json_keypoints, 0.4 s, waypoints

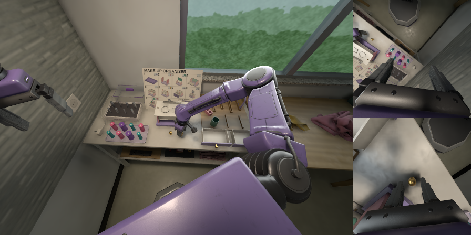R 438 -224 41, 0 0 -100, -52 85 0, 44. L 437 208 469, 0 0 -100, 0 100 0, 94. Base. Head -26 54. Camera 116 -32 729, 52 -25 -81, -43 -90 0
{"right": {"points": [438.4, -223.6, 161.4, 454.7, -251.0, 41.4, 421.6, -196.5, 41.5]}, "left": {"points": [437.3, 207.7, 588.9, 437.4, 264.7, 468.9, 437.4, 150.7, 468.9]}, "base": [0.0, 0.0, 0.000], "head": [-0.450, 0.951]}

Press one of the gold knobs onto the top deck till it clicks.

{"right": {"points": [437.8, -224.2, 139.7, 454.3, -251.4, 19.7, 421.3, -196.9, 19.7]}, "left": {"points": [437.4, 207.6, 588.9, 437.5, 264.5, 468.8, 437.5, 150.5, 468.9]}}
